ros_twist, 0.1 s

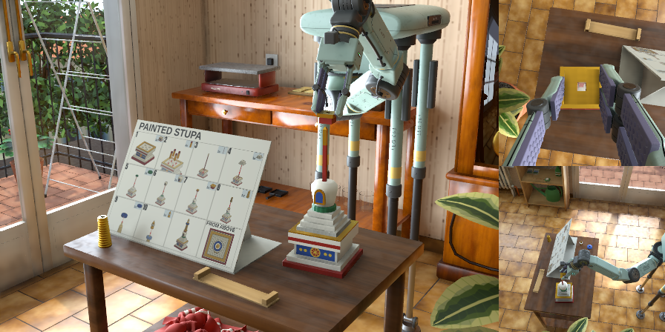R 865 298 349, 49 7 -87, 14 -99 1, 35. Base. Camera 1982 911 606, -77 -57 -29, -59 81 -2

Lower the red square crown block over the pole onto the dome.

twist: {linear: {x: 0.020, y: -0.004, z: -0.018}, angular: {x: 0.00, y: 0.00, z: 0.00}}
gripper: {position: 0.000}
cmd_vel: {linear: {x: 0.000, y: 0.000}, angular: {z: 0.00}}
